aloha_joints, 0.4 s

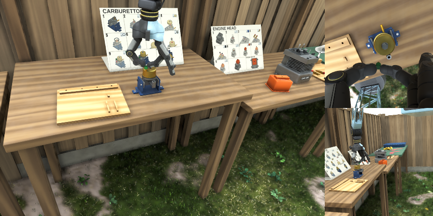R joints 22 71 -11 78 20 32 65, 727 -372 139, 1 0 -100, -30 -95 -1, 6, tips 0 -17 159, 30 106 172, 0 12 161, -30 101 173. Torso joints 903. Camera -36 -156 503, 76 -30 -58, -31 -95 9
[0.391, 1.246, -0.188, 1.359, 0.350, 0.564, 1.129, 0.04, 0.000, -0.017, 0.159, 0.030, 0.106, 0.172, 0.000, 0.012, 0.161, -0.030, 0.101, 0.173, 0.903]

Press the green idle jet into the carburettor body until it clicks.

[0.467, 1.296, -0.146, 1.319, 0.288, 0.544, 0.957, 0.00, 0.000, -0.012, 0.156, 0.030, 0.112, 0.167, 0.000, 0.006, 0.158, -0.030, 0.101, 0.173, 0.903]
